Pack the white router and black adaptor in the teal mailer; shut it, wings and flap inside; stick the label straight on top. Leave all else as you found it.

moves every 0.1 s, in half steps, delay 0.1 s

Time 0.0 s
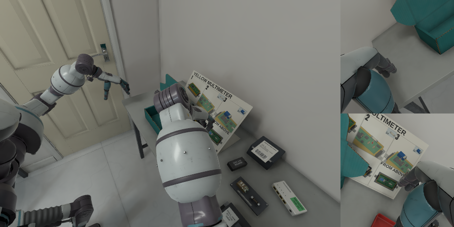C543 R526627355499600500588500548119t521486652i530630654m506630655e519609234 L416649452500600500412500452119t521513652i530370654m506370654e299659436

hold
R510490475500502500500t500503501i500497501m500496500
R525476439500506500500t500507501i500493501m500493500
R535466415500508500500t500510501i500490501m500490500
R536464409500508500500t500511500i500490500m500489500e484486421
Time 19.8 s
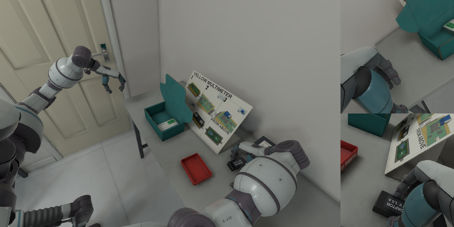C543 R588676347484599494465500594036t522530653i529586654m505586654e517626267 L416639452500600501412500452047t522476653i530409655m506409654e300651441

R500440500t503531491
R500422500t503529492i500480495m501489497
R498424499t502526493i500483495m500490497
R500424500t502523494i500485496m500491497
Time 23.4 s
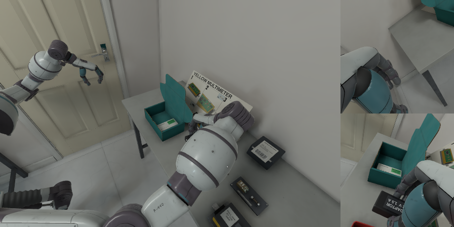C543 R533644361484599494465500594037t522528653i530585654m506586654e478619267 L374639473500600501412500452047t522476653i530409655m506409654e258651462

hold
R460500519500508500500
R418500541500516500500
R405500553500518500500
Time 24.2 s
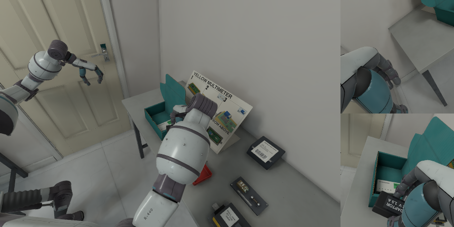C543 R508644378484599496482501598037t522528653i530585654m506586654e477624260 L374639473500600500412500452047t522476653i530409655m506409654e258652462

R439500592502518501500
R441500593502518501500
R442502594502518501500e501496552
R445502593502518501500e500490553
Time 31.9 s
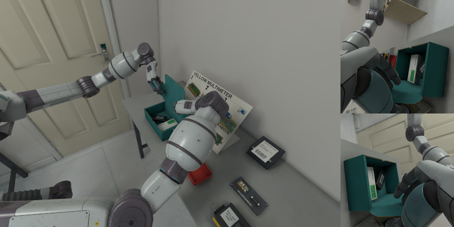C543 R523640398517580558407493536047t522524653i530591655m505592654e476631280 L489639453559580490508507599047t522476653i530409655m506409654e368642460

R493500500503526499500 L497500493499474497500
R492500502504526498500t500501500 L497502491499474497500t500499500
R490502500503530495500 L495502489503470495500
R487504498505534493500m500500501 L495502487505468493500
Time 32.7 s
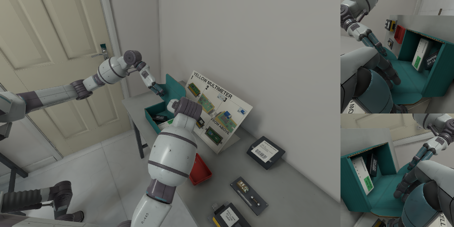C543 R519641397546576547432496573048t521524653i530591655m506592655e475637261 L487639450562576521464504593048t521477653i530409655m506408654e352651465

R485502504503532492500 L499502484505468493500
R487502505503530492500 L499502484505470496500t501498499
R485502507503530492500 L500502483505470496500
R484502509502530494500 L500502483506470495500t501498499
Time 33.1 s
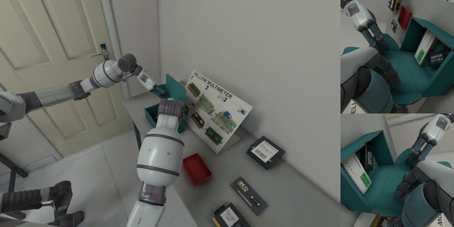C543 R517641398560572535451498587047t521524653i530591655m506592655e475636255 L487639447558572538443502582047t521476653i530409655m505408654e348653466

R484502509500528493500t501501500m500500499 L503502482506472495500t501498500
R486502510500526493500 L503502482508474496500
R485502511500526493500 L503502482507474497500m500499500
R489500509500522493500t501501500 L503502485506478499500
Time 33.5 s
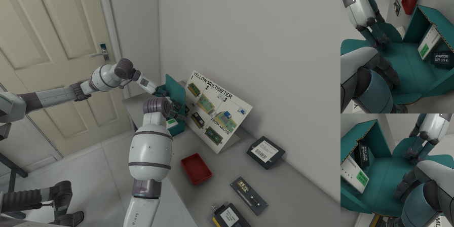C543 R514641399569569522470499595047t521524653i530591655m506591654e475637257 L487639444551568553427501569046t521475653i530409655m505409654e349655465

Rm500501501 Lm501499500
Rt501501500 Lt500499501
Rt501501500
hold
R498502503500498500500i500497500m500497500 L502500497501502498500t500499500i500503500m500503500
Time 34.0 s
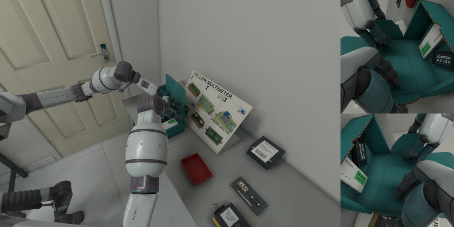C543 R513641400572567518477500597047t522524653i530591655m506592655e475638260 L487640443547567557423500563047t521476654i530409655m506408654e351655463

R492502504501494498500t499500500i500495500m500495500 L503502492501506498500t500500499i500505500m499504500
R488502506501492498500m500495500 L500502490501508498500i500505500m499504500
R488500504499490497500i500495500m500495500 L498502489501510498500t500499500i500505500m500504500
R488500504499490497500i500495500m500495500 L496502488501512498500t500499500i500505500m500504500
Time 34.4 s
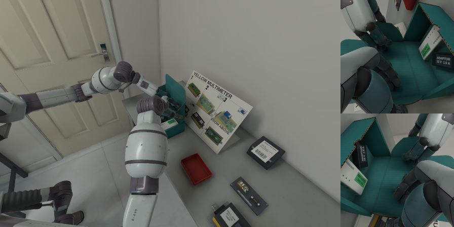C543 R512641401572566521473499596043t521524653i530587655m506587655e474638259 L487640442550566556425500566044t521477653i530413655m506412654e350656464

R488500504501490498500i500495500m500495500e500494490 L496500488501510498500t501500500i500505500m500504500
R488500504501490498500t501501500i500495500m500495500 L496500488501510498500i500505500m500504500
R489498502501488498500i500495500m500495500 L498500489501510498500t500499500i500505500m500504500
R488500504501488498500i500495500m500495500 L499500487501510498500t500499500i500505500m500504500
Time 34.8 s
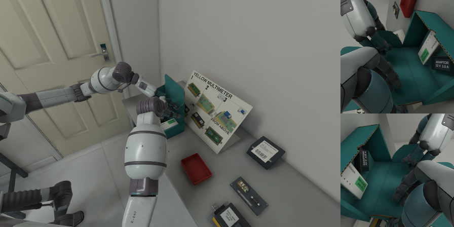C543 R509641402571565527465500594038t521523654i530581655m506581655e474638257 L487640439555565552431500572040t521478653i530419655m506417654e348656464

R488500504501490498500i500495500m500495500 L499500487501512498500i500505500m500504500
R488500504500490500500i500495500m500495500 L499500487501512498500i500505500m500504500
R489500505500490500500i500495500m500495500 L500500490501510498500i500506500m500504500
R490500508501488498500i500495500m500494500 L501500488501510498500i500506500m500504500
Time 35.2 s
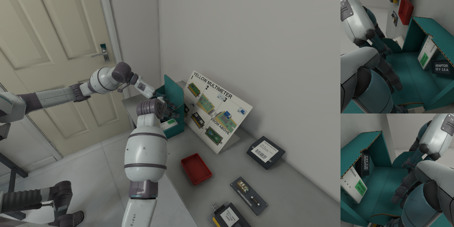C543 R507641403569564533458500591033t521522654i530575655m506575655e474638256 L486640436560564548437500578035t521479653i530425655m506422654e347656464

R491500506501488498500i500495500m500494500 L501500488501510498500i500506500m500504500
R493500503501492498500i500494500m500494500 L500500490500510500500i500506500m500505500
R497500501i500494500m500495500 L498500499i500505500m500505500
R499500497500498500500t500512499i500497499m500498499 L498500503m500505500
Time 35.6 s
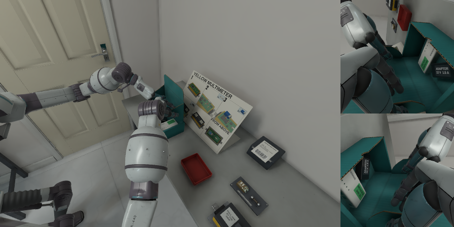C543 R505641404568563538451500587027t521521654i530569655m506568655e474638255 L487640434564563544443500582029t521480653i530432655m506427654e346656465

R503500495t502526495i499490495m500496497 L497500505m500505500
R505500493t503538490i499483491m500492495 L497500505m500505500
R503500495t504536488i499482491m501491495 L497500505t500492500i500503499m500500499
R502502497500504500500t503529489i500484492m501491496 L498500503501498498500t501481497i500510496m500502498
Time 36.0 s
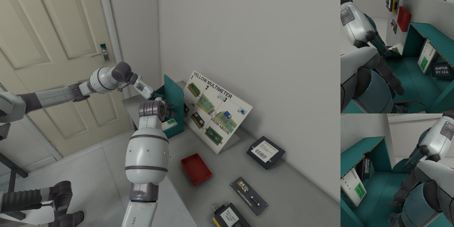C543 R505641403567563539450500587003t522538651i529560652m506562652e474638254 L486640435564563544444500583024t521479653i529436655m506433654e345656465

R498504499502508497500t503528490i498481491m501493498 L500502500502492497500t502468493i499517492m501505496
R496506499504510491500t503528489i498480491m500493498 L498506496505490493500t504461488i499521489m501510495e490508500
R491512496507506486500t504530488i499479491m500492497 L491512492509494487500t503470490
R485520490511500481500t504532488m500492497 L484518489514498480500t503469489i500520490m500507498
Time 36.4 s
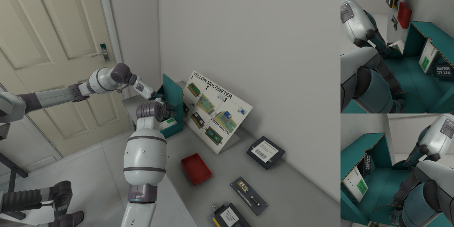C543 R505641402571560537454499589000t522540651i530558652m507557651e473639253 L486640435564560548440500580002t522464652i528444651m506439650e344657465

R482524487515498474500 L480524486515502474500m500505499
R482528487518498471500 L480528486518504471500t503469489m500505500
R484532489517496468500 L482530487519504472500t503467488i499521489m500505499
R484534489517496468500 L484534489519504472500m500504499
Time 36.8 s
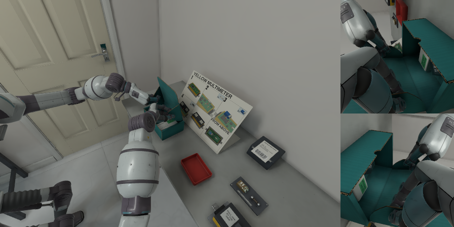C543 R502645400580543542454498589000t522539652i530556652m508556652e469649246 L482643433573543553440502580000t522463652i529444652m506445649e334665464

R486536488516496470500 L484536491520504470500
R488536489516494470500 L485536494522506472500
R490536490514494469500 L488534496521506473500
R493530493511496474500 L491530496516504480500
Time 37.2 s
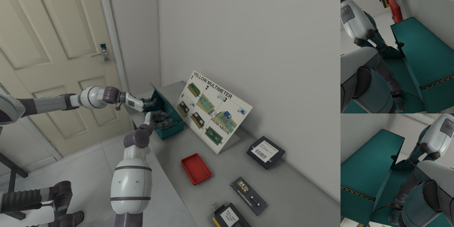C543 R499650398585520549450497587000t522539652i530556652m508555652e462662239 L478649432581519555443502582000t522463652i529444652m506446650e321675461

L497518498510502490500
L501506498
hold
R500504500m499493495
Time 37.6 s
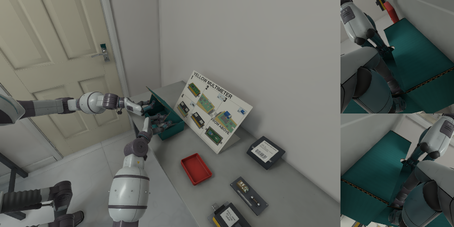C543 R498653397586507551449499586000t522539652i530557652m508555652e457670237 L477652431583507555445501583000t522463652i529445652m506446650e316680458

Lt501481495i499512495m501502499
L499502497t500498500i500501500m500501500
Lt500500499i500499500m500499500
L499502497t500500499
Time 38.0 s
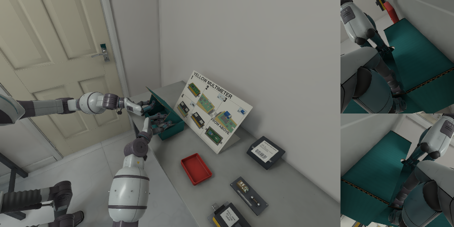C543 R498653397586507551449499586000t522539652i530557652m505555651e457670237 L477652431583507555445501583000t522465653i531445652m506446650e316680458

L487500491t500499499i500497501m500498500
L465498476497500501500t500498499i500492503m499498500
L445494464494500498500t500500499i500490501m499495500
L435492460494500498500t500503500i499483501m499486502
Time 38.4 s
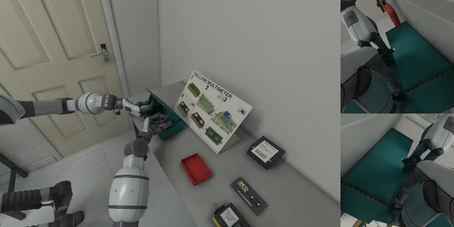C543 R498653397586507551449499586000t522539652i530556652m505555651e457670237 L474652429583508555445502583003t522468652i530444652m505444650e314681457

L435486475488498499500t499507500i500481501m499481503
L437474503478496497500t499510501i500479501m500482503
L440464527469496496500t500510501i500483501m501482503
L446460543466496496500t500510501i500486501m501483502
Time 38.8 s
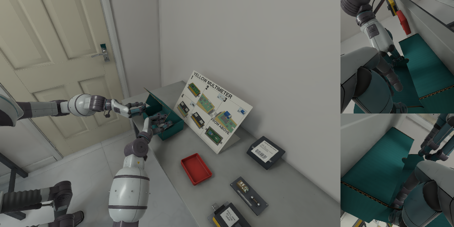C543 R498653397585507551449499586000t522539652i530556652m505555651e457670236 L460649424583512555444511582029t521474652i529423654m504426652e303684455

L454456549466496496500t500509500i500488500m501484501
L464454545465496495500t500510500i500489500m501487500
L471454538465494495500t500506500
L481454531465494495500t500502500
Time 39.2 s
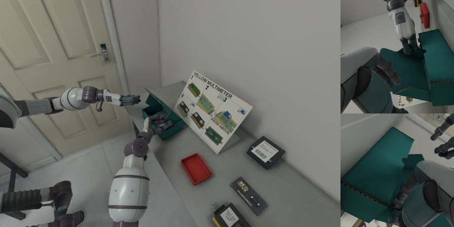C543 R498653397585507551449499586000t522539652i530556652m505555651e457670236 L449640433582524552443534575060t521486653i529406654m506406654e292680457

L491452523465494495500t500499500
L501448516466496496500t500498500
L509446508466496496500t500497500e556530485
L515446503465494495500t500497500e574536478
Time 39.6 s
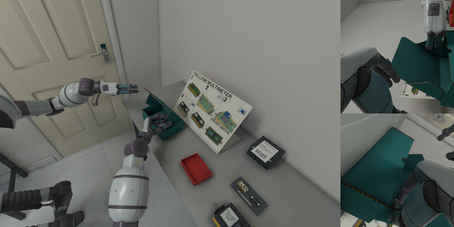C543 R498653397586507551449499586000t522539652i530556652m505555651e457670236 L447629438582534547442554561065t521488653i529402655m506402654e294682456

L521446498465494495500t500497500e584532478
L525444495466496496500t500497500e591526478
L526444494465496495500t500497500e595522475
Rt505534487m502492496 L526444494465494495500e596516474
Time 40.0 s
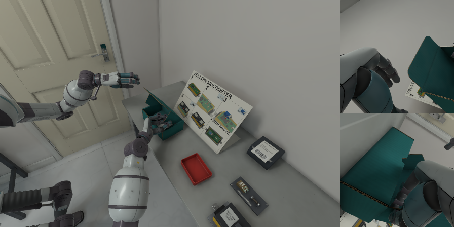C543 R498653397586507551449499586000t522539652i530556652m505555651e457670237 L451618437581544539442570542062t521484653i529402655m506402654e311688452

L527446492465494495500e597510472
L531448490466496496500e598508468
L534452487466496496500e598506463
L539456483465496495500
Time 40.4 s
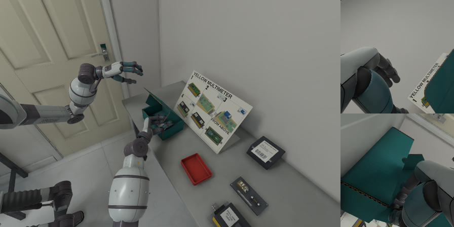C543 R498653397586507551449499586000t522539652i530556652m508555652e457670237 L457606435582550528444581519060t521483653i529402655m506402654e333690446

L548466477465494495500
L557476467466494496500
L568490457466494496500
L578502450469494496500
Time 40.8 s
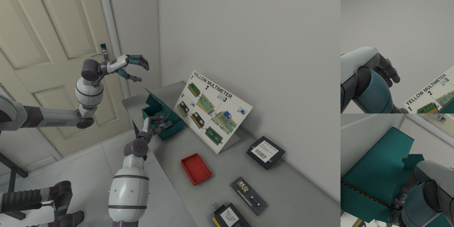C543 R498653397586507551449499586000t522539652i530556652m508555652e457670237 L467598429583554517446584495060t521483653i529402655m506402654e355691436

L582512445472496495500e571512422
L579518442472496495500e541498462
L561524454478496497500e513496492
Ri498482491m499491494 L530534474489498498500e491512492
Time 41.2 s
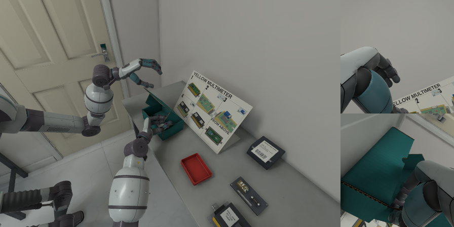C543 R498653396586507551449499586000t522539652i530556652m508555652e457670237 L485600417584554506449582473060t521483653i529402655m506402654e370692422

L504540488497500498500e477528487
L487536491498500499500e472528488
L480530491499500502500e474522492
L480530491497500505500e477518494
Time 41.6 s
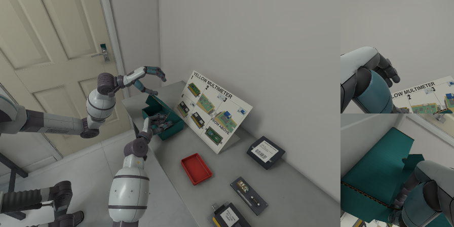C543 R498654397586508551449499586000t522538653i530556652m506555651e457670237 L487607413585553504450581468059t521482653i529402655m506402654e367696419

L485536494493500510500
L493540500489500519500t499502500
L501542506485500526500t499503500
L506540509482500529500t498504500
